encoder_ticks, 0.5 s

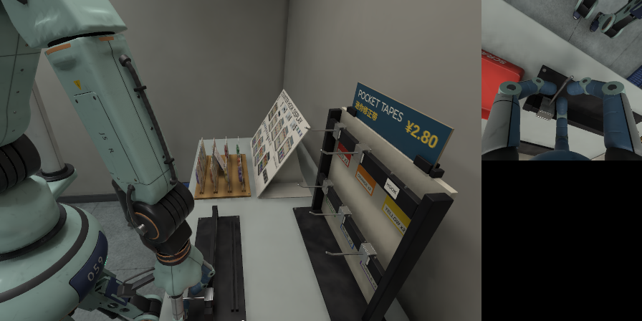R joints 17 27 134 11 12 -117, 311 -105 32, 0 0 -100, 1 100 0, 19, tips 0 -18 133, 15 9 132, -15 9 133. Torso joints 287. Base. Camera 420 -374 530, 4 85 -53, 100 -6 -2
2246,2354,3576,2169,2185,716,19,0,-18,133,15,9,132,-15,9,133,287,0,0,2048

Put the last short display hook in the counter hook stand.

2246,2355,3575,2167,2185,718,8,0,-11,133,10,6,132,-9,5,133,287,0,0,2048
